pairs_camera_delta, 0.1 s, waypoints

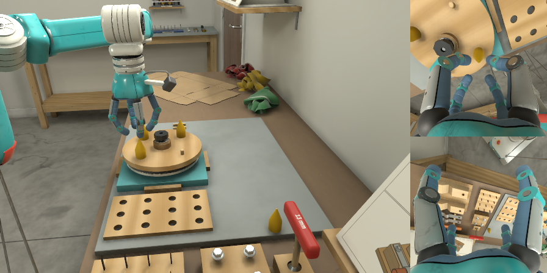R -267 8 230, 2 89 45, 40 -42 82, 126, tips 0 -73 123, 72 0 123, 0 72 123, -72 0 123. L -147 -19 683, 2 89 45, 40 40 -82, 35, tips 0 24 123, 24 0 123, 0 -24 123, -24 0 123. Base. Camera 425, -2 -89 -45

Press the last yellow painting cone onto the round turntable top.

R: position x=+0 y=+0 z=+0 | L: position x=-1 y=-1 z=-1 rotation rx=-0.2 ry=-0.2 rz=-0.1 grip=-1 thumb thumb_x=+0 thumb_y=+0 thumb_z=+0 index index_x=-1 index_y=+0 index_z=+0 middle middle_x=+0 middle_y=+0 middle_z=+0 ring ring_x=+1 ring_y=+0 ring_z=+0 | base forward=-1 left=+0 turn_left=+0.1
